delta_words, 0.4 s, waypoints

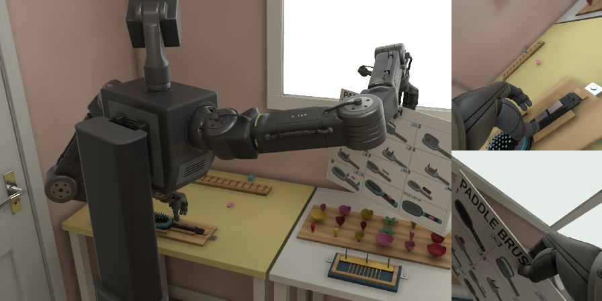R 457 476 1305, 0 100 0, 68 0 73, 0, tips 12 30 105, 16 42 105, 4 41 103, -11 38 102, -23 41 92. L -191 891 1491, 1 100 5, -34 5 -94, 30, tips 13 -19 104, 20 -61 105, 5 -61 106, -8 -34 55, -18 -33 50. Base. Camera 1758, -1 40 92, 100 4 0

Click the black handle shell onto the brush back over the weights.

R left 1 up 1 tipaway 0t500515494i500490496m500499499r501498499l500500500 L left 152 up 9 away 42 tipnear 2 ccw 18 open 14t500507500i500493500m500493500r500500500l500500500 B500500500
